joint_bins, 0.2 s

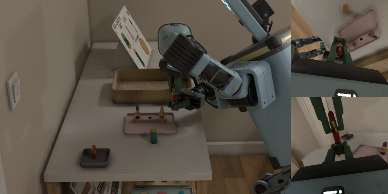R joints 71 -4 -69 108 -152 31 11, 353 281 114, 15 99 1, 99 -15 0, 25. L joints 18 127 36 132 -53 78 136, 353 274 174, -1 0 -100, 99 -14 -1, 20. Torso joints 315. Base. Camera -614 1663 917, 57 -71 -41, -79 -61 -3

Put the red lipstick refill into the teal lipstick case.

128 128 128 128 128 128 128 1 127 128 127 130 126 126 129 0 128 128 128 128
